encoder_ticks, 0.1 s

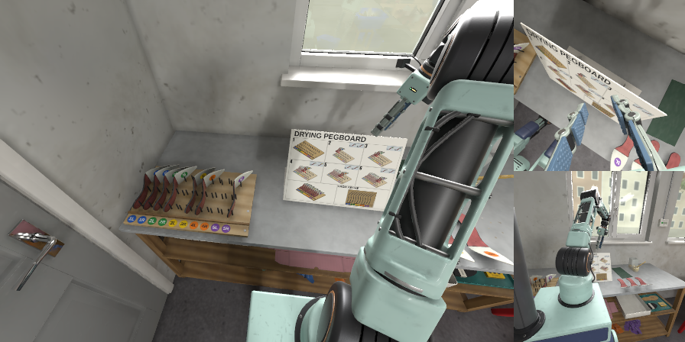R joints 19 37 -13 67 20 77 101, 592 -206 345, 11 19 -98, 71 -70 -6, 46. Torso joints 408. Base. Head 6 49. Camera -2 143 762, 66 7 -75, 10 -99 0
2260,2474,1905,2810,2281,2923,3201,46,408,0,0,2048,2114,2603

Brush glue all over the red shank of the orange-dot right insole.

2260,2474,1905,2810,2281,2923,3201,46,408,0,-33,2048,2112,2602
